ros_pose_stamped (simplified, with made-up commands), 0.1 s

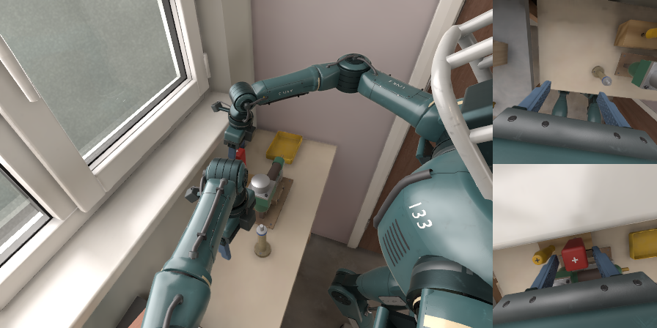R 586 -155 222, 18 2 -98, 14 -99 0, 64. L 420 111 244, 0 0 -100, 1 -100 0, 88. Base. Camera 203 372 817, 39 -59 -71, -87 -50 -7
right_pose: {position: {x: 0.5861, y: -0.1548, z: 0.2217}, orientation: {x: -0.993, y: -0.069, z: -0.091, w: 0.006}}
right_gripper: {position: 0.0638}
left_pose: {position: {x: 0.4204, y: 0.1106, z: 0.2441}, orientation: {x: 1.000, y: 0.003, z: 0.000, w: 0.000}}
left_gripper: {position: 0.0876}
base: {forward: 0.0000, left: 0.0000, turn_left: 0.000}

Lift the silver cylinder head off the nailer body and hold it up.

right_pose: {position: {x: 0.5854, y: -0.1569, z: 0.2547}, orientation: {x: -0.994, y: -0.068, z: -0.090, w: 0.006}}
left_pose: {position: {x: 0.4296, y: 0.0765, z: 0.2401}, orientation: {x: 1.000, y: 0.012, z: 0.000, w: 0.000}}
left_gripper: {position: 0.0760}
base: {forward: 0.0001, left: 0.0000, turn_left: 0.000}
